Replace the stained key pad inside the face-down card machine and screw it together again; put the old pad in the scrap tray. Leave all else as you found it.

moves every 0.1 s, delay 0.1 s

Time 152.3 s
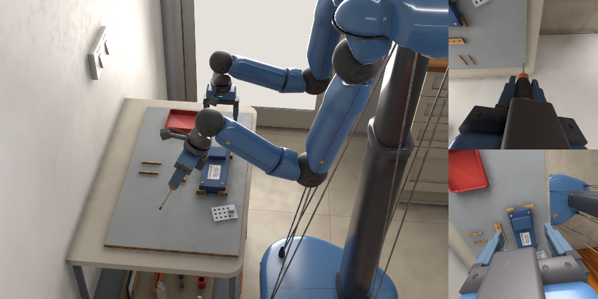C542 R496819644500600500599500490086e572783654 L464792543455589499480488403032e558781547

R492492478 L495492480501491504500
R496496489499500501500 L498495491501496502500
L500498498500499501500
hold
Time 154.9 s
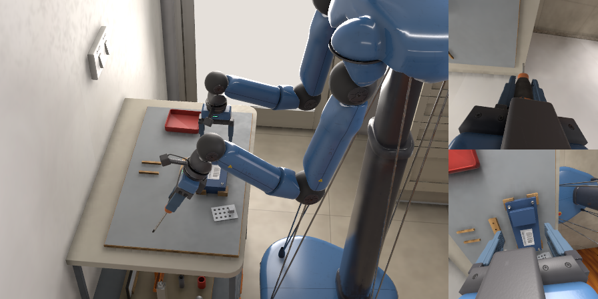C542 R493835638499600500599501490086e569798653 L463806537452588496488489401032e558797546

R501520500
R501518500
R501514500
R500508500
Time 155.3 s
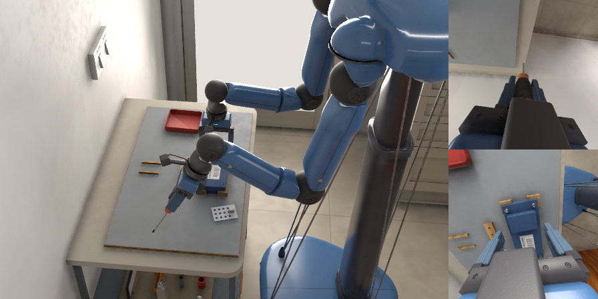C542 R494844638500600500599500490086e571799654 L463806537452588496488489401032e558797546

R500502500
hold
hold
hold
R500505500500499499500
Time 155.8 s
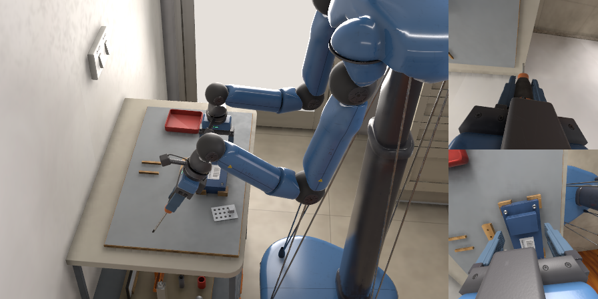C542 R493844638499600500599501490086e571799654 L463806537452588496488489401032e558797546

R500510500
R500513500
R500515500
R501513500
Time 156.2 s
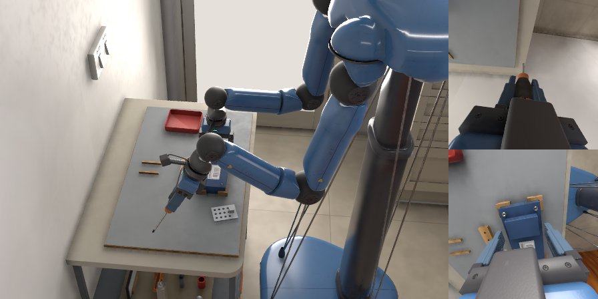C542 R493850638500600500600500490086e571799654 L463806537452588496488489401032e558797546

R501510500
R500505500
hold
hold
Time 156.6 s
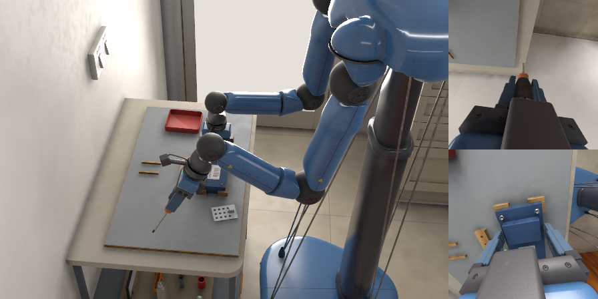C542 R493853638500600500600500491086e572799654 L463806537452588496488489401032e558797546

R500500500500499500460
R500500500500499500460
R500500500500500500460
hold
hold
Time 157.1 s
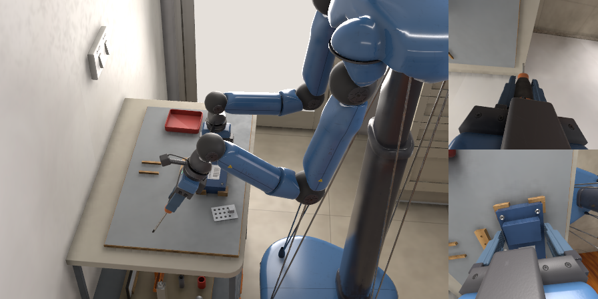C542 R493853638500600500600500491071e572799654 L463806537452588496488489401032e558797546

R501499501500500500460
R501499501500500500490
R500500500500500500490
R500500500500500500490
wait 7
R501499500
hold
hold
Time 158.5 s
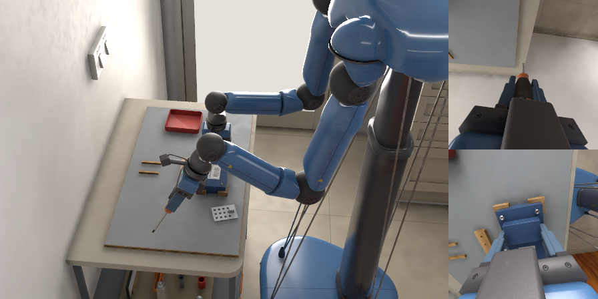C542 R494853639500600500600500491067e572799654 L463806537452588496488489401032e558797546

R501495500
R501488500
R500480501
R500474505
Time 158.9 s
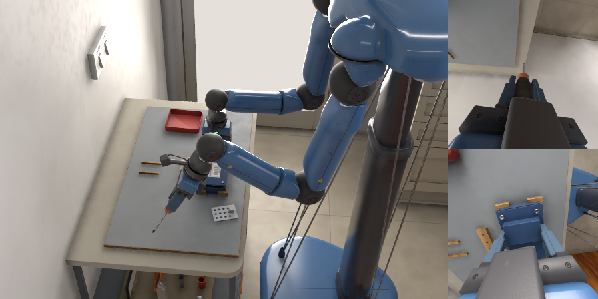C542 R494848639500600500600500491067e572799654 L463806537452588496488489401032e558797546

R502481521
R504491537
R505497546
R505499549501501500500
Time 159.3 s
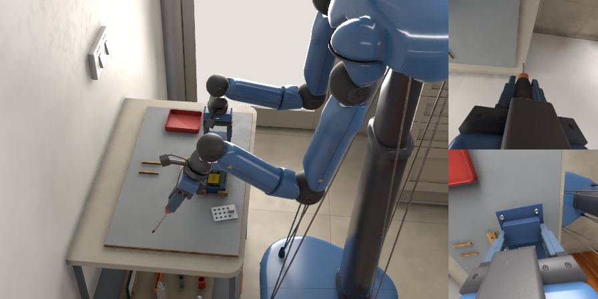C542 R495843653500600499600500491067e574799655 L463806537452588496488489401032e558797546

R504500550
R505500550
R505500549
R505500549
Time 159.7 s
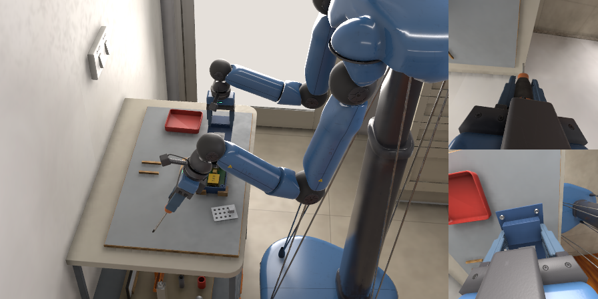C542 R498843675500600500600500490067e574799656 L463806537452588496488489401032e558797546

R504500550
R504501547
R504509536
R502517523
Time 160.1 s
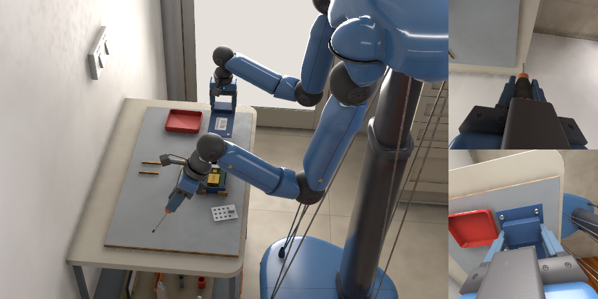C542 R500846695500600500600500490067e570798659 L463806538452588496488489401032e558797546

R500519511
R500516503
R500508499
R501502499
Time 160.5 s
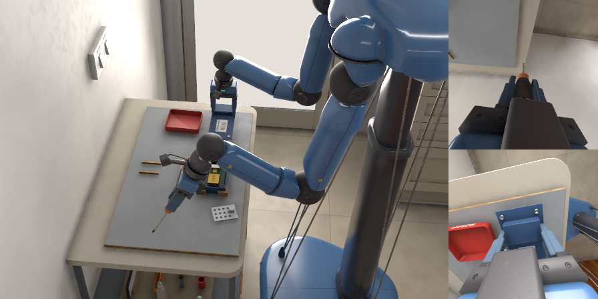C542 R500851697500600500600500490067e570798660 L463806537452588496488489401032e558797546

hold
hold
R499505500
R499512500
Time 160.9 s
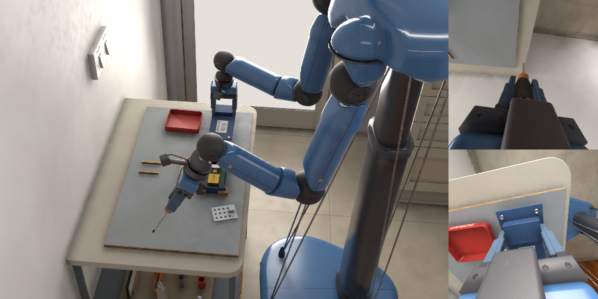C542 R500852697500600500600500490067e570798659 L463806538452588496488489401032e558797546

R500515500
R500514500
R500511499
R500508499
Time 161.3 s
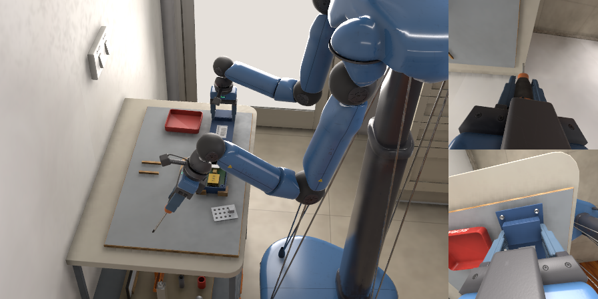C542 R500859697500600500600500490067e570798659 L463806537452588496488489401032e558797546

R501504500
hold
hold
hold
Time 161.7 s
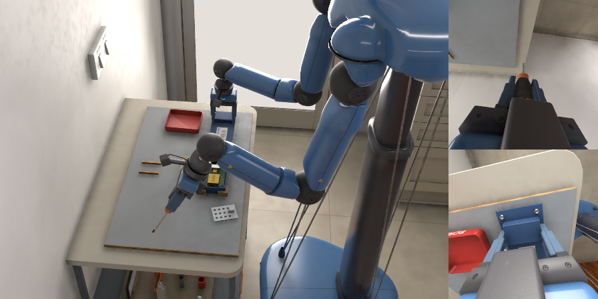C542 R500860697500600500600500490067e570798659 L463806537452588496488489401032e558797546

R500500500500500500519
hold
hold
hold
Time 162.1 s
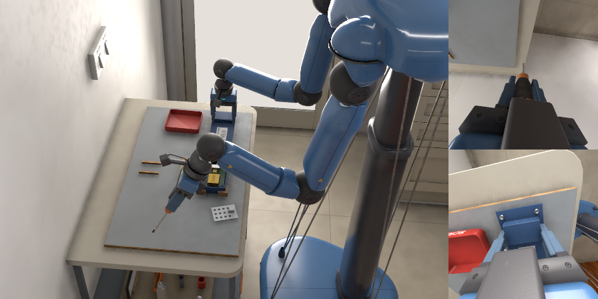C542 R500860697500600500600500490067e570798659 L463806537452588496488489401032e558797546

hold
hold
hold
hold
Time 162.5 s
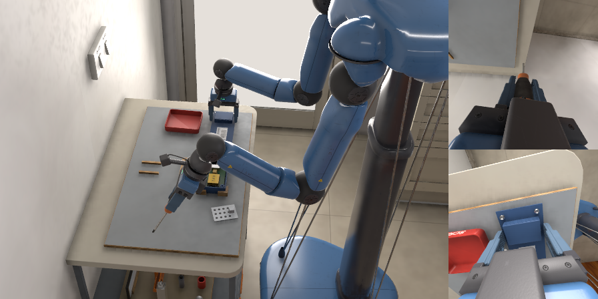C542 R500860697500600500600500490086e570798659 L463806537452588496488489401032e558797546

R500495500
R500487500
R500479499
R500474497
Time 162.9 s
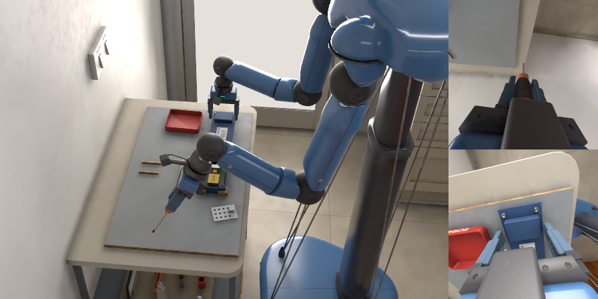C542 R500854697500600500600500490086e570798659 L463806537452588496488489401032e558797546

R499476487500500500460
R498484472500500500460
R497492459500500500460
R496497453
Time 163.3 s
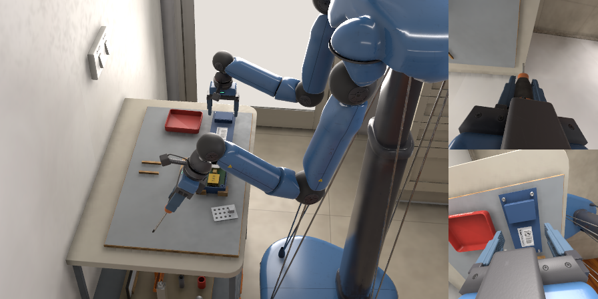C542 R498847685500600501600500490086e573799657 L463806538452588496488489401032e558797546

R496499450499500500500
R495500450499500500472
R495500450
R495500449
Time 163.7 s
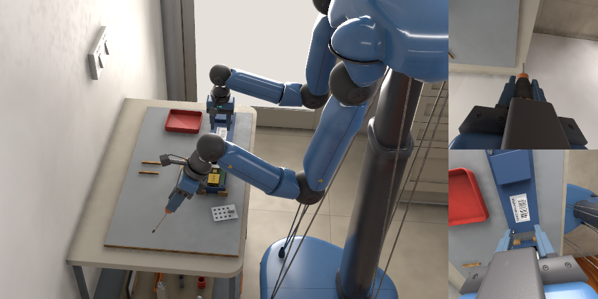C542 R496847663500600501600500490046e575799656 L463806537452588496488489401032e558797546

R495500450
R495500450
R495501450
R494501450
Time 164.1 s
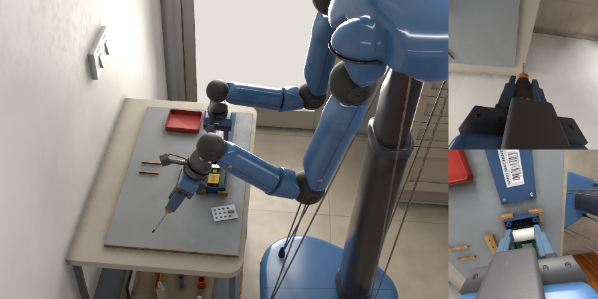C542 R494847641500600501600500490044e572799654 L463806537452588496488489401032e558797546

R495504460
R497509476
R499509489
R499504496
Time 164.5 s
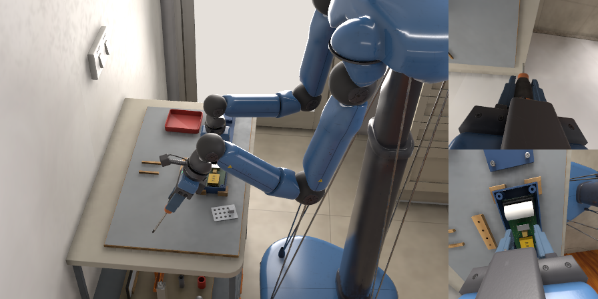C542 R493850628500600501600500490044e568798652 L463806537452588496488489401032e558797546

hold
hold
hold
hold
R501505500500499500500
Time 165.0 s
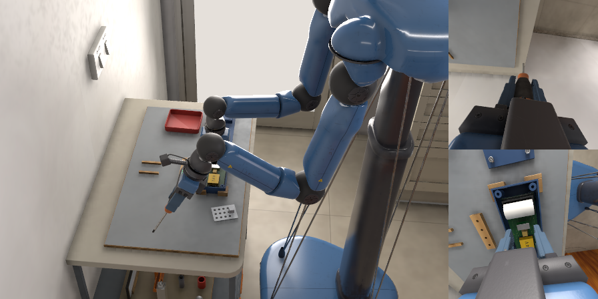C542 R492850628500600500600500490044e568798652 L463806537452588496488489401032e558797546

R501511500
R500515501
R500516501
R500514500
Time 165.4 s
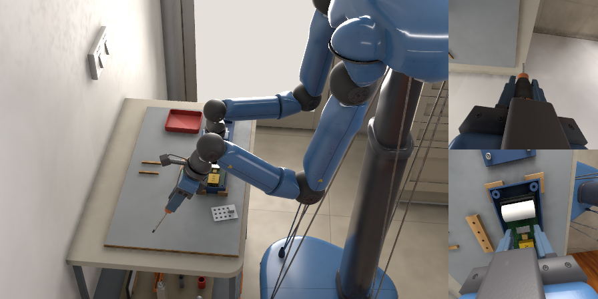C542 R493856629500600500600500491044e569798652 L463806537452588496488489401032e558797546

R500510499
R500505500
hold
hold
